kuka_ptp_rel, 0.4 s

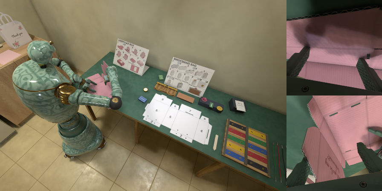R joints 82 59 -71 119 118 -91 17, 445 -191 184, 10 37 -92, -93 37 5, 85. L joints 57 35 -99 127 21 -72 87, 375 7 18, 54 -50 -68, 67 74 0, 91. Torso joints 304. Base. Camera -58 -972 1109, 49 38 -78, 65 -76 3

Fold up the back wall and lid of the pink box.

R: PTP_REL {A1 -2.62, A2 1.86, A3 -2.91, A4 6.50, A5 7.42, A6 -2.37, A7 -0.91}
R: GRIP(80.0)
